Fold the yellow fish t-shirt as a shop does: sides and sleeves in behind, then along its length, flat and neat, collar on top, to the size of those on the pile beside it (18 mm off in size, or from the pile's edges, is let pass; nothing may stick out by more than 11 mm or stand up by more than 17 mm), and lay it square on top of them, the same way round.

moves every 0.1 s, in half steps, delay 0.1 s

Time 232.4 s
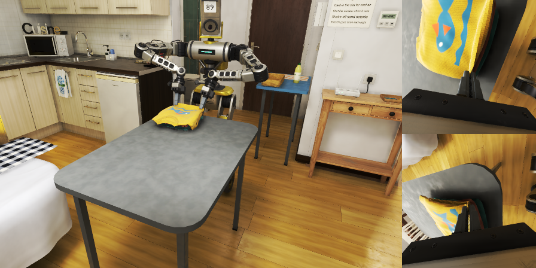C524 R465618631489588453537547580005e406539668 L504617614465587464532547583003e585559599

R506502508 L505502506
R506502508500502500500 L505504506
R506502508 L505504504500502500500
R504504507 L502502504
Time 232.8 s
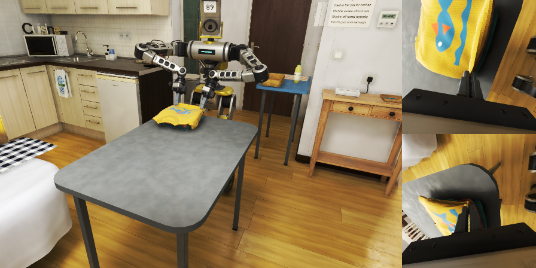C524 R466618633488588454539547579005e407540667 L505618615464586465532547582003e586559599

L502500504
R501502502
hold
hold
hold
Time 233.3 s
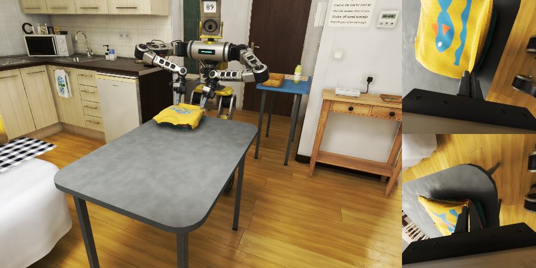C524 R466618634488588454539547579005e407540667 L505618616464586465532547582003e586559599

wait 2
R501498502502502499510 L500498500502502499511
R502494504503502501521 L501496502503502501523
R501490502503500501500 L501490502503500501500
R502484504504500498500 L504486503504500498500
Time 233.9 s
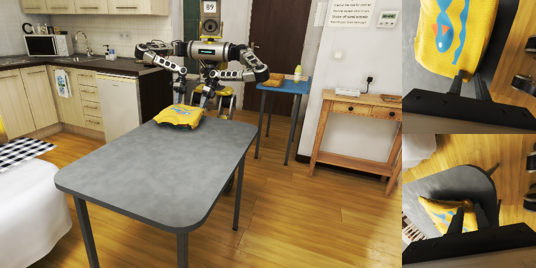C524 R466617634488588455539546580026e407540667 L505617616464587466533546583026e587559599

R499474507507500496500 L506474504507502496500
R497464508509498495500e489460517 L510464506509502495500
R496462509511498495500 L512462505509502495500
R495464512512496496500 L510464502508504494500
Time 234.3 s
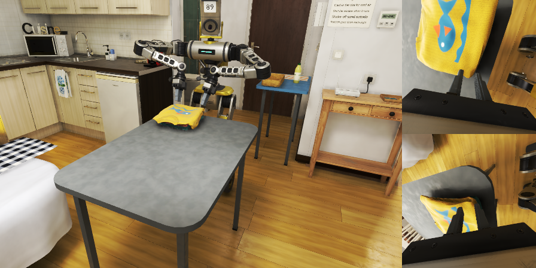C524 R466610636491591460540540583026e405533670 L507610617466590472535540585026e589553598

R494468510509490500500 L508468498505512493500
R491472505506484504500 L509474495503518492500
R490476503507478505500 L509476495500520491500
R488476504507476505500 L510476493497522490500
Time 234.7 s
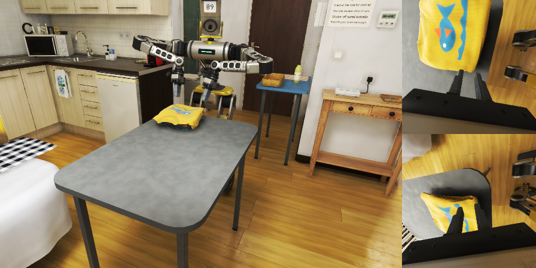C524 R464604637494594465529535589026e403526675 L509604616469592478547536581026e591547598

R488478504506476504500 L509478491497526490500
R488478504507474505500 L509478491499526489497
R487478500507472505500 L509478491499528489500e505470502
R486480498508470507497e496476522 L509480491497528490500e508470503
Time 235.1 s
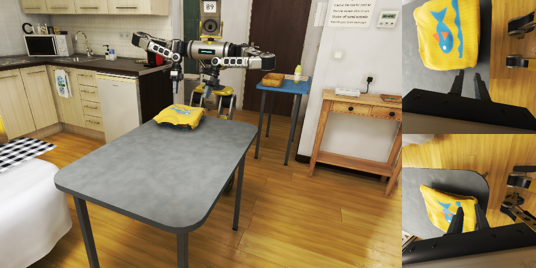C524 R462599638497595469510531595026e401522681 L511599614472594482565532569023e594541598

R484482499510470506500e497478521 L510482488496530488500
R484482499510468506500e496484522 L509484487498532487500
R484484499508468507500e497490517 L509484487498532487500
R483484497508468507500e497490515 L509484487498532487497
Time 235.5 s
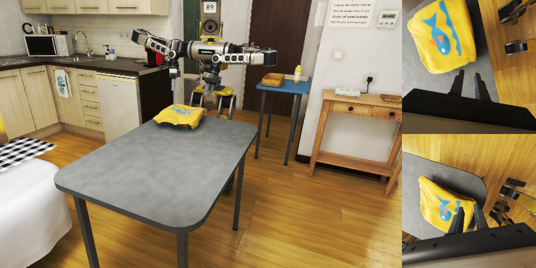C524 R458595638498597475486524596023e400518686 L513595612477596486582527551023e595537599

R484486499510466506500e497490515 L510484488497532486500
R483486497510466506495 L509486487498534487496
R485484497507466505500 L507484487497534490500
R487482496506464504497 L507484487498534492497
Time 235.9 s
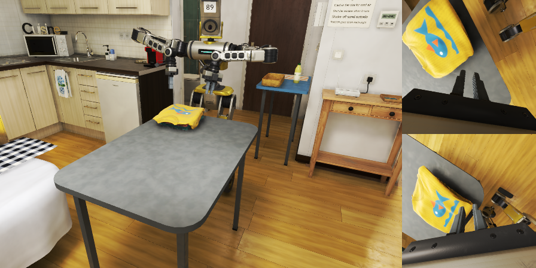C524 R455592637500598482461517591018e399517689 L515592609482598490594520528018e595534599

R487482497505464502500 L507484487501536493500
R487484496503466501497 L507484487502536495497
R487486496503466501500 L506484486501534497500
R487486496504466500500 L504484487501532497500
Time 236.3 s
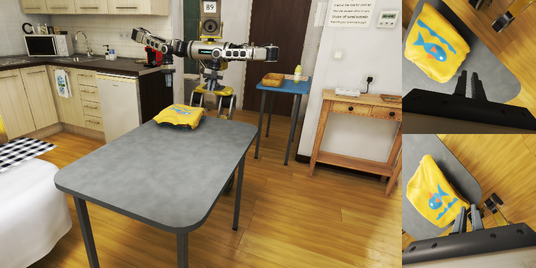C524 R451588637504599486436514575012e398517693 L517588606484599495599516499012e597533600

R487486496504468500500 L504486487501532497500
R488488495503468501496 L505488488500532496496
R489488497503470501500e500496504 L505488488502530495500
R489488497504472500500e500494504 L503490489503530496500
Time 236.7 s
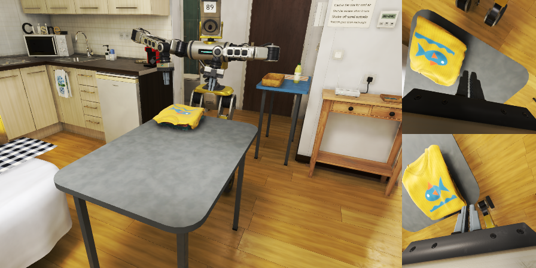C524 R449585636506599489422512561006e398518694 L517585603486599499597513479006e597532600

R488490495504474500500 L503490489501528497500
R490492494503474501500 L503492489501524497500
R491492496502476499500 L502492490501522497500
R494494496502478499494 L502492490501522497494
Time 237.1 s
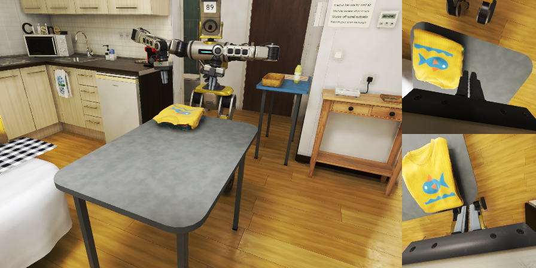C524 R447583635509599493411511545006e397518694 L518583601488599503591512461006e597532600

R493494495503482501500 L502494490499520498500
R494496496503484501500 L503496492501518497500
R494496496502484499500 L504496494501516497500e500492500
R495496498500486500500 L502496495500512500500
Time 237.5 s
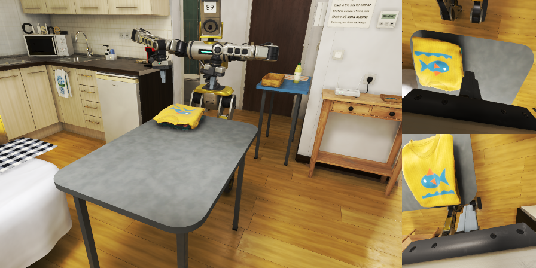C524 R445582634510599496406510533000e397518694 L519582599490599505585511448000e596531600

R497498499 L500498496500506500500
hold
hold
hold
R502500499500506500500 L499500503500496500500
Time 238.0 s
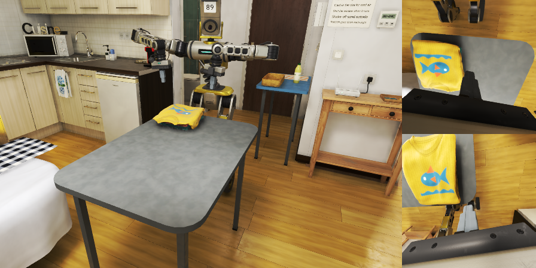C524 R445582634509599496405510530000e397518694 L519582599491599505583511446000e596531600

R503502501500510500510 L498502505500490500510
R504504503498514501507 L498504505499486503507
R504504503497516499500 L498504505499484503508
R505504502497516499504 L500504504498482501500
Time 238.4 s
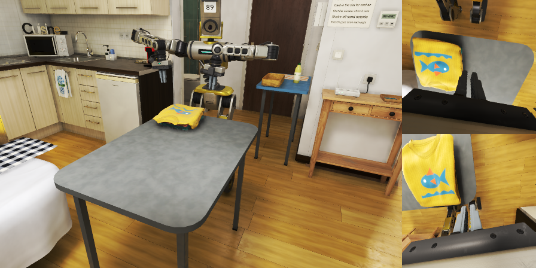C524 R446582634509599494408510537004e397518694 L518582600489599504587511452004e596531600

R505504502500518500506 L498504505498482501505
R506506504500520500500e501492502 L496504506499480503500
R508506503497522499509 L496506506501478502504
R508506503497524499500 L497508508501476502500
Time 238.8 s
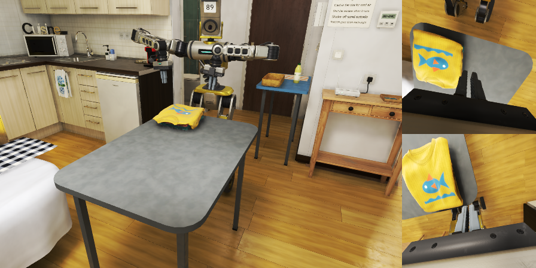C524 R447583634508599492414511550004e398517694 L518583601488599501593512466014e597531600

R508508503497524499508 L496508509499476503504
R508510503497526499500 L496508509499474503500
R508510503497528499505 L496510509499472503504
R508510503498528501500 L497512511500472504500
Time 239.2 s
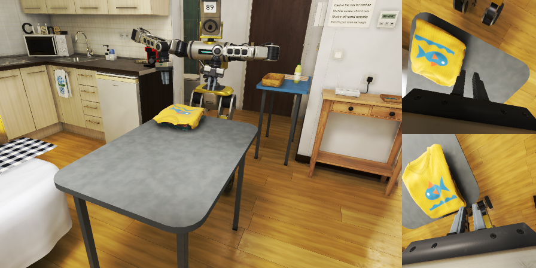C524 R449585635507599489426513566022e398518694 L517585603486599499598514484022e597532600

R511512503498528501504 L497512511500472504505
R513512503496530500500 L496512509499470503500
R511514503496532500505e504492491 L494512510497468504504
R511514503497532499500 L493514513497466504500
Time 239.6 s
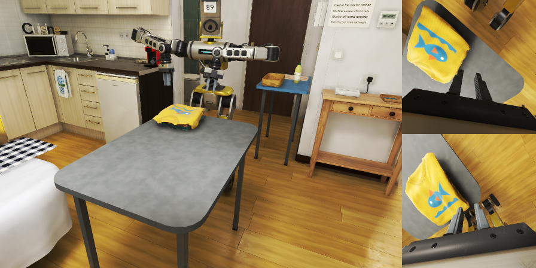C524 R451588636503599485442514580031e398517692 L516588605484599495598516506031e596533600

R513514503497534499505 L495516512500466504505
R513516503496534500500 L495516512500466504500e492500497
R514516502495534498503 L493516513500466504504e491500496
R516518501493534495500 L491516513502466508500e492504497
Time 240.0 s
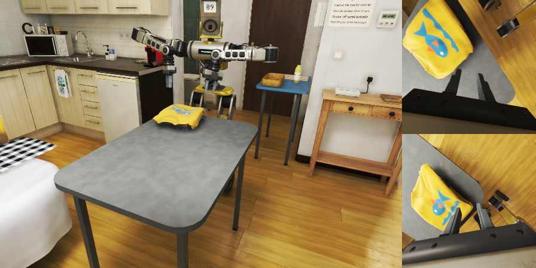C524 R454591636499598482464517592039e400516688 L515591608483598489593520531040e594534599

R518518500492534493504 L489518514504466512503e499510498
R518520500492534493500 L489520514502466513500e495516498
R521522501492532493504 L489522517502466513504
R522524500492532493500 L487522518505466513500
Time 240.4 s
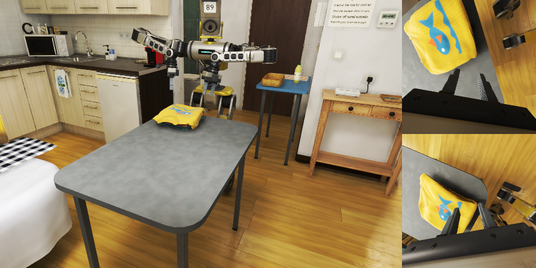C524 R458595636499597476489523597047e401518685 L513595611478597486580526554047e593537598

R522524500492534493503e510508468 L488524515505466513504
R521524498492534493500e512510467 L489526514502466513500
R519524497492534493504e510516470 L488526515502466513503
R515526499492534493500 L488524513505466513500
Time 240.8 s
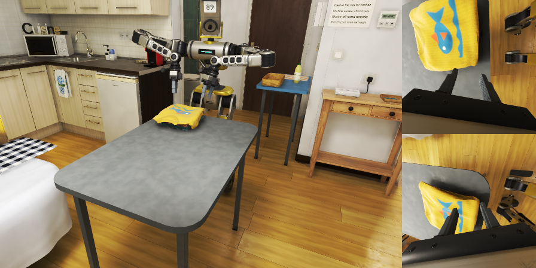C524 R462601636497596471515529594054e403521678 L510601615473595482561531573054e591542597

R514526497492532493500 L489524510502468513500
R512526496491528496500 L492526506501472511500
R507526496492522497500 L493526504500478509500
R507526496493512499500 L494528501497486508500
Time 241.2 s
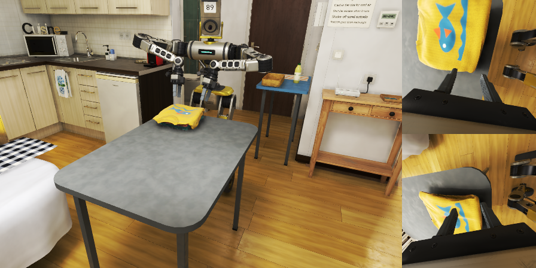C524 R465606635494594466537534587054e405527672 L508606616469592477540534585054e589548597

R505526497494504501503 L493528504496494505503
R504528498495500503500 L494528501495500503500
R503528496495500503500 L496526500494500501500
R503526496492500502500 L496524500493500504500
